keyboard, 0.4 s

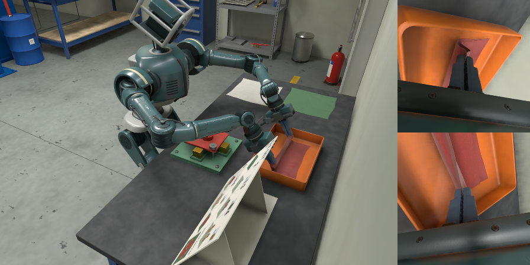R 279 764 870, 55 81 -20, 66 -57 -48, 2. L 390 765 1055, 44 81 -38, 75 -57 -34, 3. Base. Camera 819, 0 58 81, 100 1 0

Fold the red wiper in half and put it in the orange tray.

R> a17 f16 w10 x2 L> a18 f16 w10 z3
